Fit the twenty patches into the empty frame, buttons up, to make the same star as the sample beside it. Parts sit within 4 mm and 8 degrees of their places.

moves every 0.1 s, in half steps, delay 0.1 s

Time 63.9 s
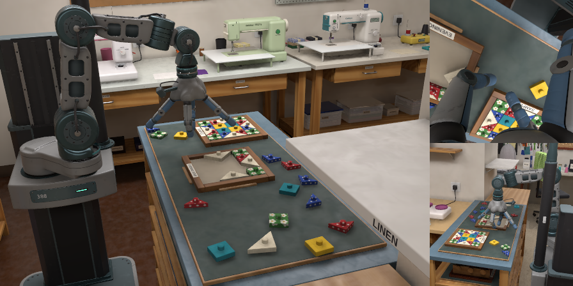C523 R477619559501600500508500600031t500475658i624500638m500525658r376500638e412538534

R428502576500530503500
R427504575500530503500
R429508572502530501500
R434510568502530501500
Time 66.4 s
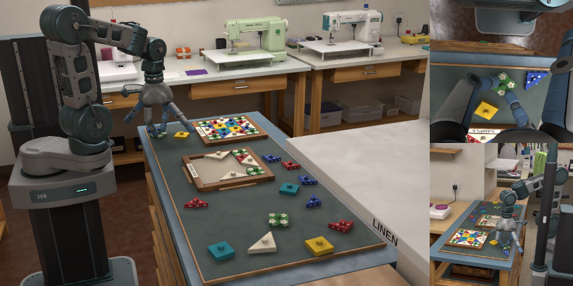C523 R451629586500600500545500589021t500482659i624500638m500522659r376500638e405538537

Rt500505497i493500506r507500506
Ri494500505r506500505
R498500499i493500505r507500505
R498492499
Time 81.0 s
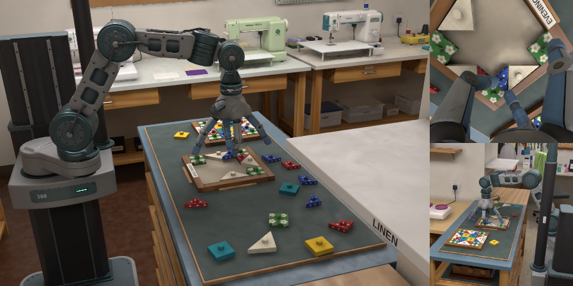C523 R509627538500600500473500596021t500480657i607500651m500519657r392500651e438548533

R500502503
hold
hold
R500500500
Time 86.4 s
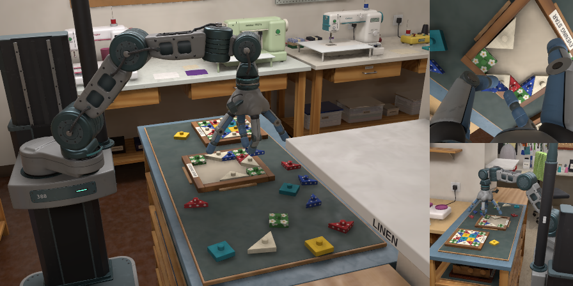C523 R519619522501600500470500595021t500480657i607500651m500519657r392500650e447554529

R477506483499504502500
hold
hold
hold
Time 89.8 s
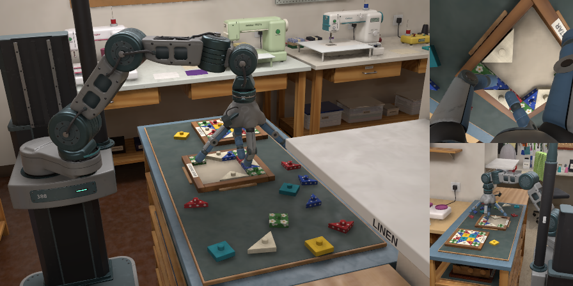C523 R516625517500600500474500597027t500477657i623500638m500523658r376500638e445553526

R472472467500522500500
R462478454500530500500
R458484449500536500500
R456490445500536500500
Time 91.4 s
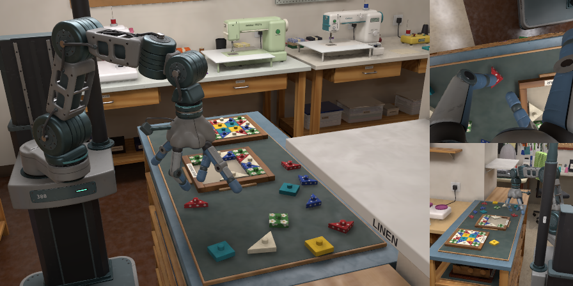C523 R483621477500600500564500577031t500475657i623500638m500525658r376500638e420543511

R491504488500506500500
hold
hold
hold
R500510500
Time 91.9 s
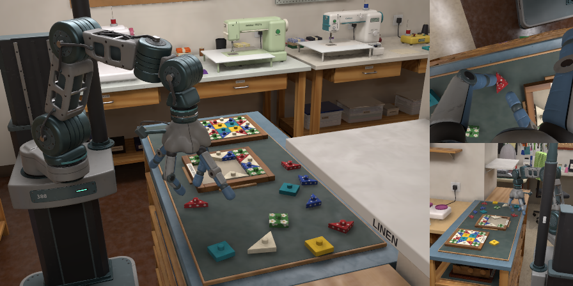C523 R481622475500600500567500574031t500475657i623500638m500525658r376500638e419543509

R500520500500498500500
R500526500
R500524500
R499520502
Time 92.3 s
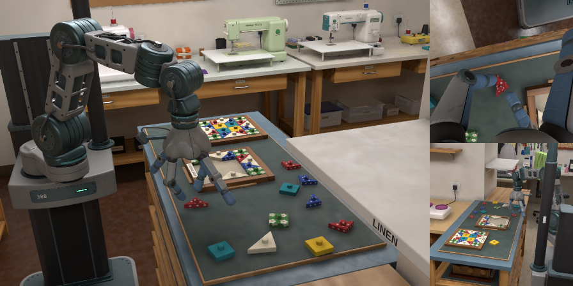C523 R481626475500600500567500575031t500475657i623500638m500525658r376500638e420544509

R499516502
R500510500
R501506498t500505500m500495500
R500504500
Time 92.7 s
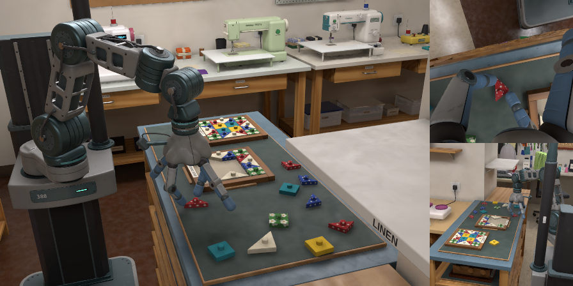C523 R481629475500600500567500575030t500475657i623500638m500525658r376500638e420544508

R500504500t500505500m500495500
Rt500505500m500495500
R500502500t500505500m500495500
Rt500502499m500496498
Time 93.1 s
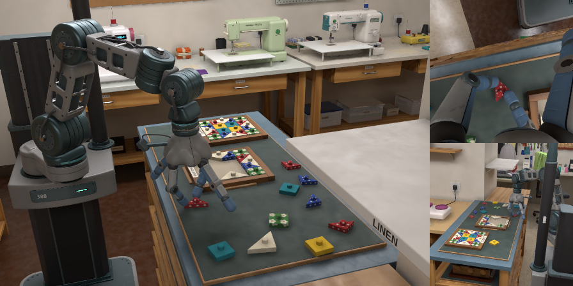C523 R482629475500600500567500575021t500480658i623500638m500520658r376500638e421544508

Rt500504497i496500504m500493496r503500503
Ri494500505r506500505
Ri493500506r507500506
Ri493500505r506500505
R498498499i493500505r507500505
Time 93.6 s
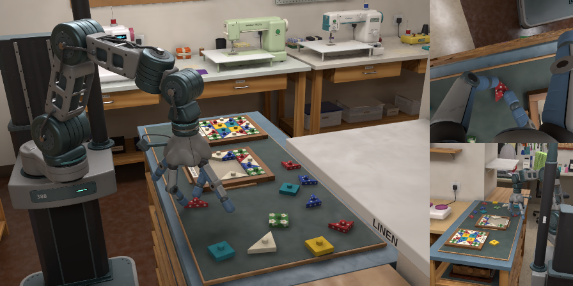C523 R482629475500600500567500575021t500480658i619500642m500520658r380500642e421544508

R498490499i493500505
R505476506500502500500i494500504r505500503
R513466520500508500500i495500504r505500504
R529460539500516500500
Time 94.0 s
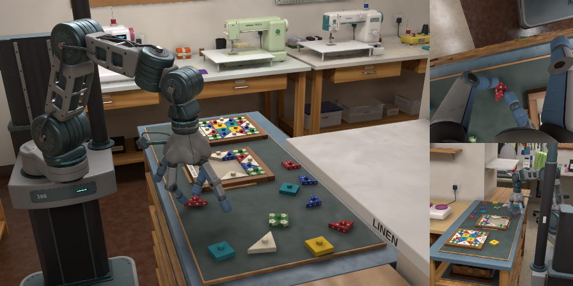C523 R482627475500600500567500574021t500480657i611500648m500520658r388500648e420544509

R544456558500524500500
R556462572500530500500i501500499r498500498
R559474578499534502500i503500498r495500496
R561488580500536500500
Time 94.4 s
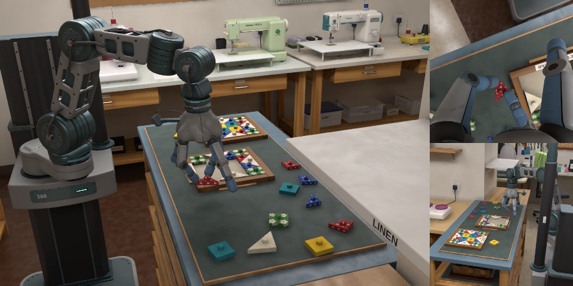C523 R488619484501600500576500565021t500480657i608500651m500520658r391500650e424544515

R562498581500534500500i500500499r502500501
R557504577500534500500i500500499r505500503
R554510572500532500500i499500500
R545510561501526498500i497500502r504500502
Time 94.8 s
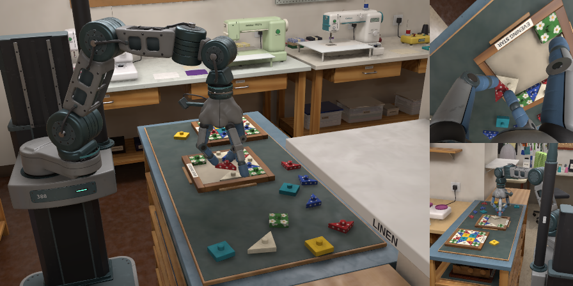C523 R503618503499600499591501541021t500480657i609500649m500520658r390500649e434546522

R533508542501518498500
R518504523501510498500
hold
hold
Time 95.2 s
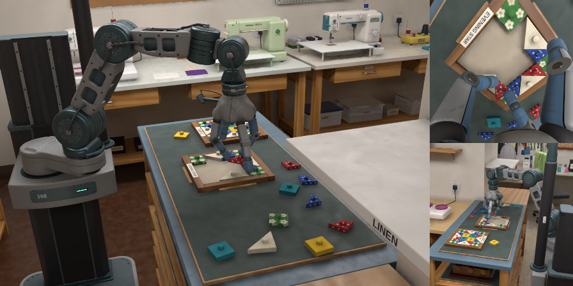C523 R510619512500600500596500527021t500480657i607500651m500520658r394500651e439548527

R500500500
hold
R500502500
R500504500
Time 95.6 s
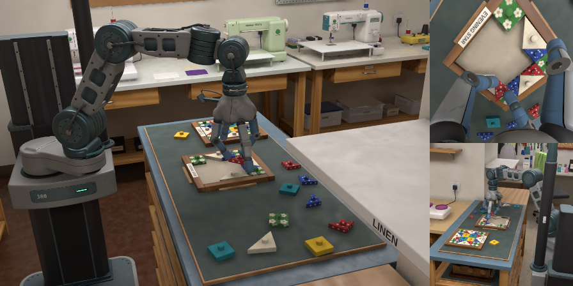C523 R510619513500600500596500527021t500480657i607500651m500520658r394500651e439548527

R500508500
R500512500
R500512500500502500500
R502510501
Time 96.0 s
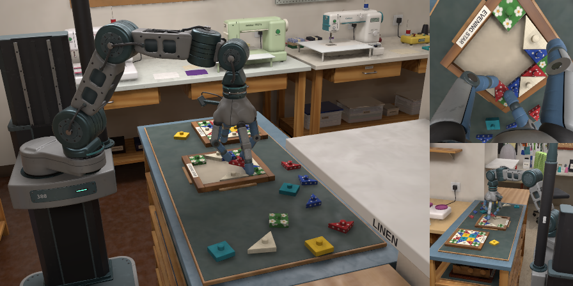C523 R510621513500600500596500527021t500480657i607500651m500520658r394500651e440548527

R502510501
R500512500
R498512499
R500512500
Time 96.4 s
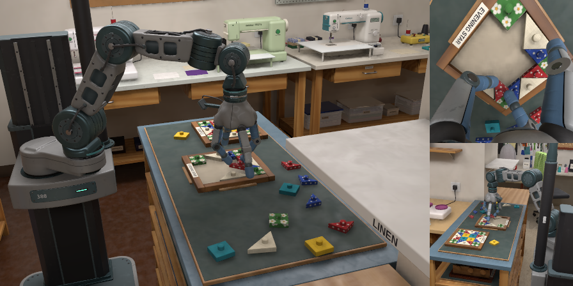C523 R510624513500600500597500526021t500480657i607500651m500520658r394500651e440548527

R500512500
R502510497
R505506494
R506504492
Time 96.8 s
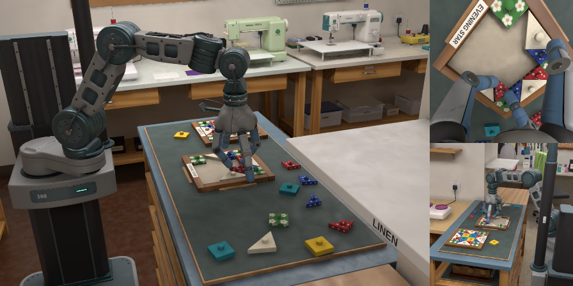C523 R511626512500600500597500526021t500480657i607500651m500520658r394500651e441549526

R507502490
R507502490
R505504494
hold
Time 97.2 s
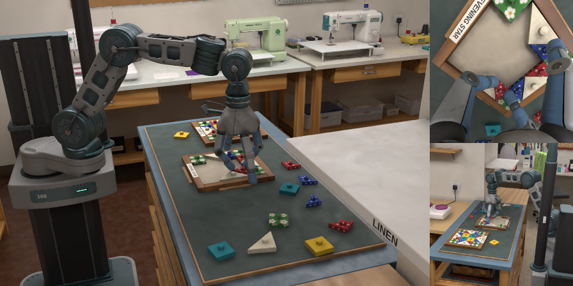C523 R512627511500600500597500526021t500480657i607500651m500520657r394500651e442550526

Rt500503498i504500497m500496498r496500498
Rt500500499i511500492m500500499r488500492
Rt500498500i514500490m500503500r485500489
Rt500498500i511500492m500504500r486500489
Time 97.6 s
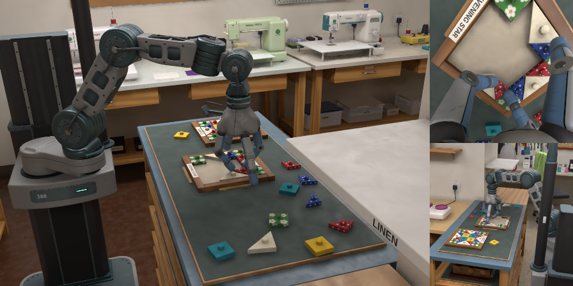C523 R512627510500600500597500526021t500479657i613500647m500519657r387500647e443550525

Ri508500494r492500494
Ri505500496r496500497
hold
hold
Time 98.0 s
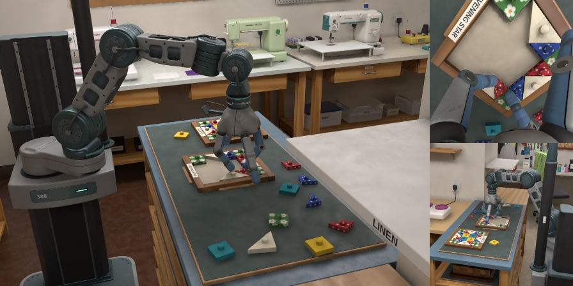C523 R512627511500600500597500526027t500477657i624500639m500523657r376500638e443550525

R498492499
R498482503
R491474516500502500500
R482472531500506500500t500498500m500502500
R467474555500512500500
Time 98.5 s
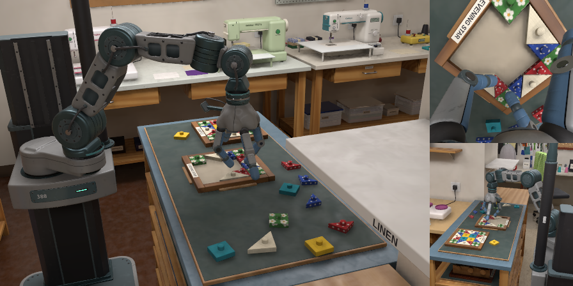C523 R512625511500600500597500526027t500477657i624500638m500523657r376500638e441549526

R454476576500516500500
R447482588499518502500e449468549
R445490591500520503500
R445496594502520501500
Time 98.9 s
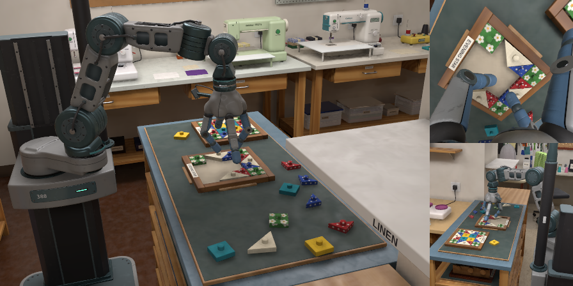C523 R503619526501600499599499515031t500475657i624500638m500525657r376500638e432543534

R444498593502520501500
R444498593500518500500
R445500594500518503500
R447500592502520501500
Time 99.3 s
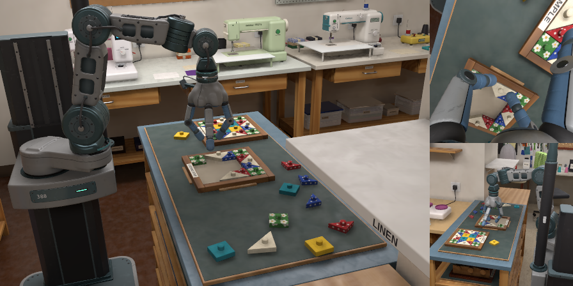C523 R492619545501600500600499501031t500475657i624500638m500525657r376500638e421539542

R447500592502520501500
R444502593502518501500
R445506591502518501500
R449510586500518500500
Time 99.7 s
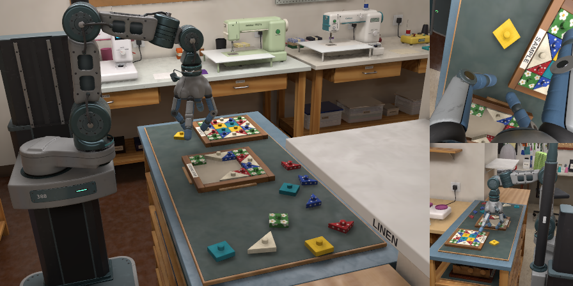C523 R480619565500600500599500487031t500475657i624500638m500525657r376500638e412538547

R455512578499516502500
R466510559500512503500
R477508538502508501500
R488504516
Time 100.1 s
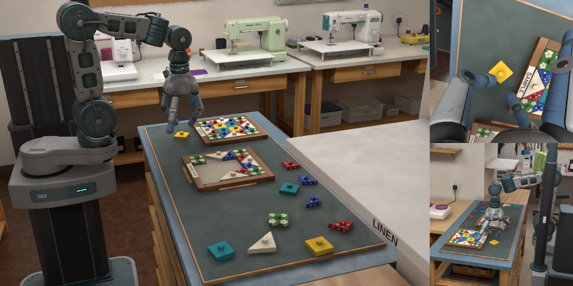C523 R471621581500600499597500475031t500475657i624500638m500525657r376500638e408538552

R495502506
R500500500
hold
hold
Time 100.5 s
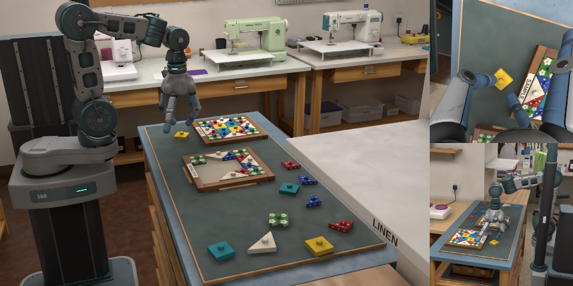C523 R469622583500600500596500474031t500475657i624500638m500525657r376500638e407538552

hold
hold
R501500498
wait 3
R500510500
R502522501
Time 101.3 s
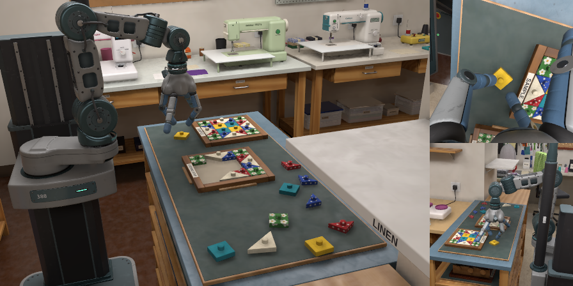C523 R470622583500600500596500474031t500475657i624500638m500525657r376500638e407538552

R502526501
R500522500
R498520499
R500516500
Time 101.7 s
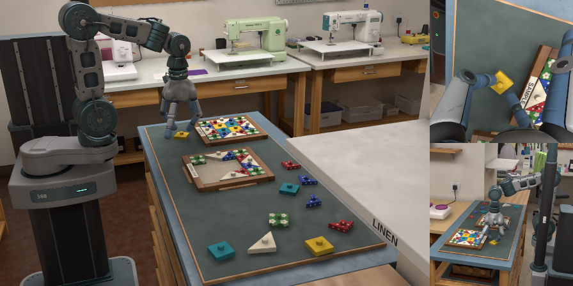C523 R470627583500600500596500474031t500475657i624500638m500525657r376500638e409538553

R500512500
R500508500t500504500m500496500
hold
R500502500t500505500m500496500
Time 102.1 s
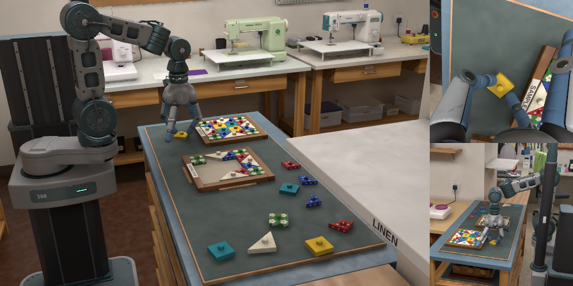C523 R470629583500600500596500474027t500477657i624500638m500523657r376500638e410537553

Rt500505500m500496500
R498502499t500502500m500496500
R500504500m500501500
Rt500503498i499500501m500495498r501500501
Rt500504498i496500504m500494497r504500504
Ri494500505r506500506
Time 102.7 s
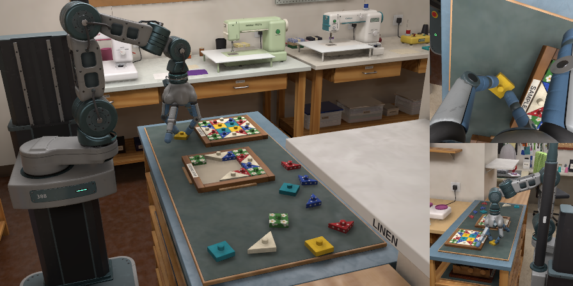C523 R470629583500600500596500474022t500480657i624500638m500521657r376500638e410537553

Ri494500506r507500506
R500498500i494500505
R500490500i494500504r504500503
R504478491i497500502
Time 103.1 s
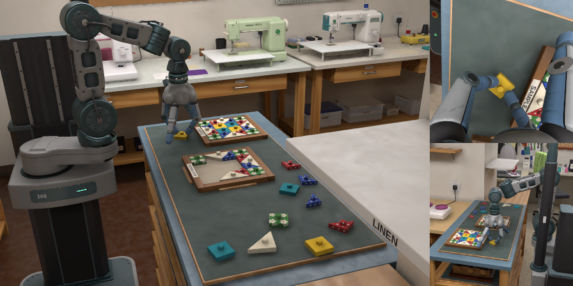C523 R470629583500600500596500474022t500480657i617500644m500521657r383500644e410538553

R512466477500496500500i498500501r502500502
R526460455500490500500i495500503r504500503
R540460433500484500500
R551466414500480500500i494500504r501500500
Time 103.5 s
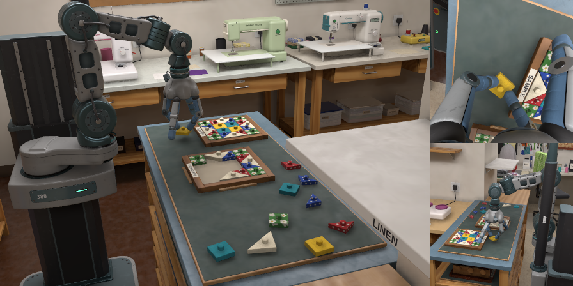C523 R471624580500600500597500476022t500480657i613500647m500521657r386500646e409538551

R557476406500478500500
R559488404500478500500r501500501
R557496406500478500500r505500503
R556500404498476499500
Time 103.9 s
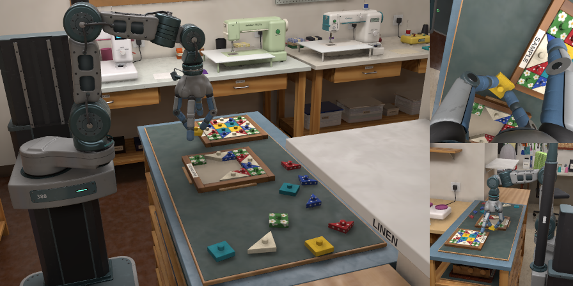C523 R484618560500600501600500492022t500480657i607500651m500521657r388500648e415538545

R556500404498476499500r501500500
R557502406498478499500r502500501
R559504404498478499500
R556506407498478499500
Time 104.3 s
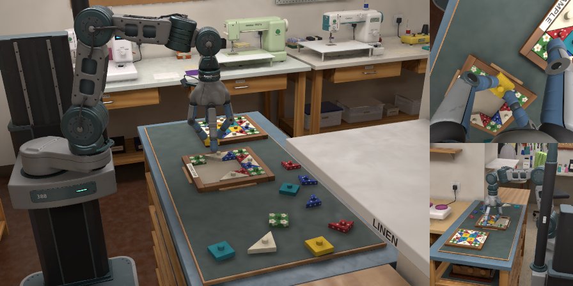C523 R496618540499600500600501509021t500480657i607500651m500521657r392500650e425540539

R551508414498480499500
R542510429500484497500
R530510450501488498500
R517506470
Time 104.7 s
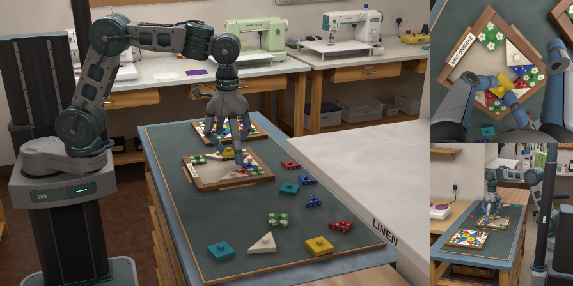C523 R506620522499600500597501524021t500480657i607500651m500521657r393500651e436545531

R507502490498498499500
hold
R499498502
hold
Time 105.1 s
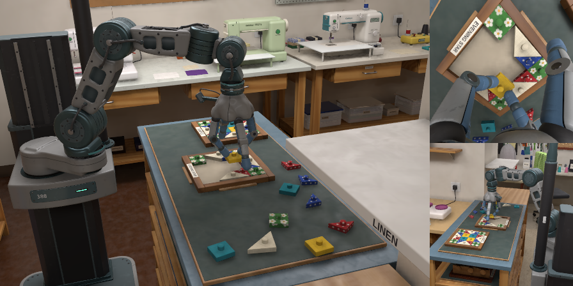C523 R509620518500600500596500527021t500480657i607500651m500521657r393500651e438546529

hold
R500504500
R500510500
R498512499
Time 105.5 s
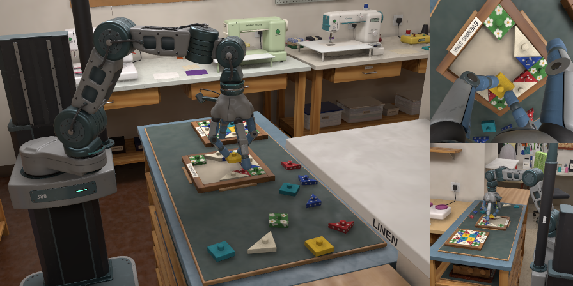C523 R509621518500600500596500526021t500480657i607500651m500521657r393500651e438546529

R498512499
R498512499
R500512500
R500510500
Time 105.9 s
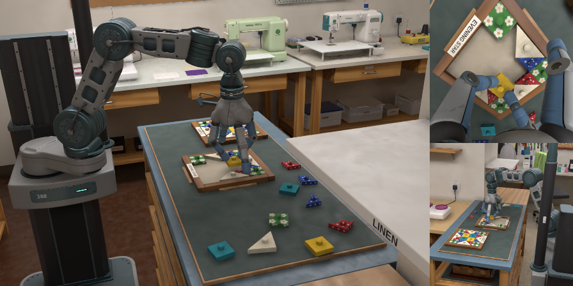C523 R509624518500600500596500526021t500480657i607500651m500521657r393500651e438547529

R500510500
R500512500
R502510497
R506506495
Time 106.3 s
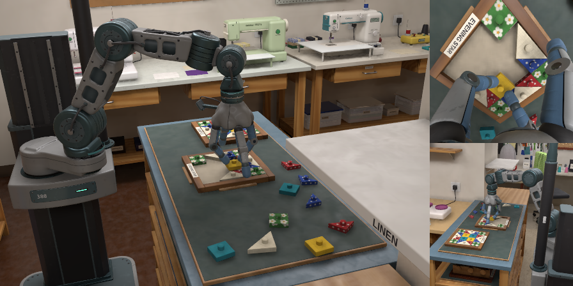C523 R509626518500600500596500526021t500480657i607500651m500521657r393500651e439547529

R508504493
R506504495
hold
R501502498i501500500r499500500
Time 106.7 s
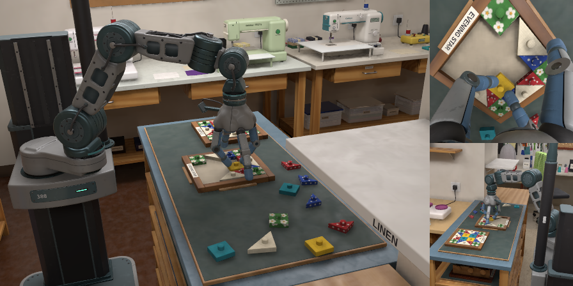C523 R510627517500600500596500526021t500480657i607500651m500520657r393500651e440548529

Rt500502499i505500496m500497498r495500497
Rt500499500i512500491m500500499r488500491
Rt500497500i515500488m500503500r487500490
Rt500497500r487500490
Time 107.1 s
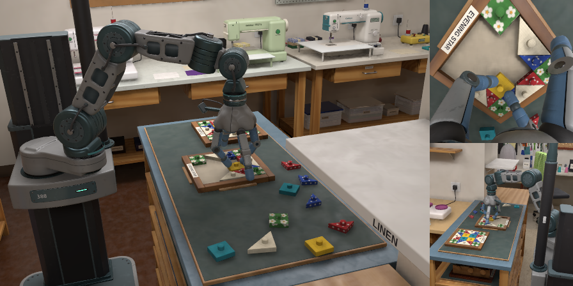C523 R510627517500600500596500526022t500479657i614500646m500520656r386500646e440548528

Rm500503501
Ri503500497
hold
Ri501500499
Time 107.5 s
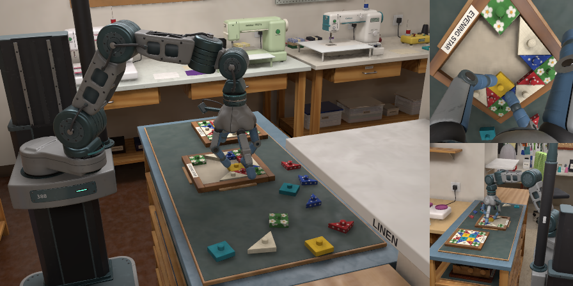C523 R510627517500600500596500526027t500477657i623500638m500522657r376500638e440548528

Rm500502501
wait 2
R500494500m500502501
R500486500
R498478509500502500500m500502501
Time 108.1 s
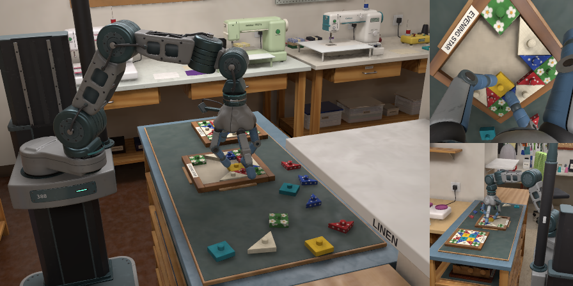C523 R510627517500600500596500526027t500477657i624500638m500523657r376500638e440548528

R496472522500508500500t500499500
R492472544500514500500t500498500m500501500
R488476563500522500500
R485484578500526500500
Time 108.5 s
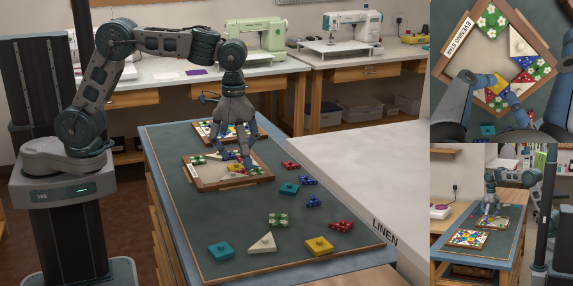C523 R510622520500600500597500523029t500476657i624500638m500524658r376500638e438546531

R484492585500530500500
R483502584500528500500
R485510578502526501500e491490543
R488510563502522501500e494494535
